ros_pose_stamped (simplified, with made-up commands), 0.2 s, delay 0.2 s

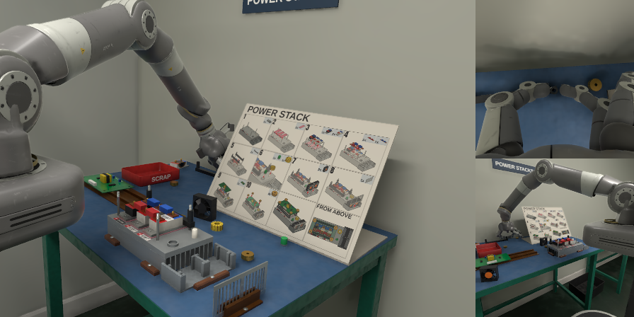R 877 98 24, 47 -23 -85, -37 -93 5, 16, tips 0 -20 158, 30 121 160, 0 19 160, -30 124 157. Base. Camera -209 -564 391, 84 49 -24, 52 -85 6
pose: {position: {x: 0.8767, y: 0.0982, z: 0.0235}, orientation: {x: 0.946, y: -0.173, z: 0.263, w: 0.075}}
gripper: {position: 0.0160}
thumb: {thumb_x: 0.0000, thumb_y: -0.0204, thumb_z: 0.1575}
index: {index_x: 0.0303, index_y: 0.1211, index_z: 0.1602}
middle: {middle_x: 0.0000, middle_y: 0.0189, middle_z: 0.1601}
ring: {ring_x: -0.0303, ring_y: 0.1244, ring_z: 0.1568}
base: {forward: 0.0000, left: 0.0000, turn_left: 0.000}

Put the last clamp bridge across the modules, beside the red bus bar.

pose: {position: {x: 0.8767, y: 0.0981, z: 0.0236}, orientation: {x: 0.946, y: -0.173, z: 0.263, w: 0.076}}
gripper: {position: 0.0115}
thumb: {thumb_x: 0.0000, thumb_y: -0.0232, thumb_z: 0.1576}
index: {index_x: 0.0303, index_y: 0.1248, index_z: 0.1568}
middle: {middle_x: 0.0000, middle_y: 0.0110, middle_z: 0.1602}
ring: {ring_x: -0.0303, ring_y: 0.1239, ring_z: 0.1574}
base: {forward: -0.0002, left: 0.0000, turn_left: 0.000}
